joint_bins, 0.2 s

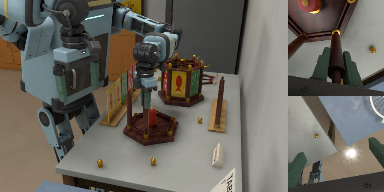R joints -17 128 27 105 121 -77 29, 412 -381 372, 0 0 -100, 0 -100 0, 110. L joints 86 9 -85 94 76 -94 142, 397 -26 179, 1 1 -100, 84 -54 0, 21. Torso joints 509. Base. Camera 956 -905 690, -49 76 -42, 84 54 0

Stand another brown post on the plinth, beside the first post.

128 128 128 128 128 128 128 255 127 129 128 127 128 129 126 0 128 128 128 128
